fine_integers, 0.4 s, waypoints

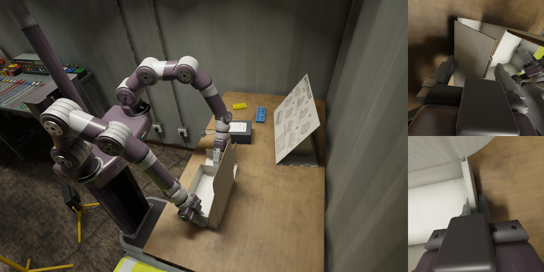R 484 -146 26, 46 -3 -89, -3 -100 2, 15. L 473 138 68, -1 -54 -84, 0 -84 54, 94. Base. Camera 754 -542 928, -33 66 -67, 93 33 -13
48397,-14578,2599,30228,-332,7353,1454,47333,13845,6822,25669,16,-93,9400,0,0,0

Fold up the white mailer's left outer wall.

48327,-14543,2024,30087,-287,7636,1231,47528,10360,10140,25091,15,-162,9397,-6,5,1
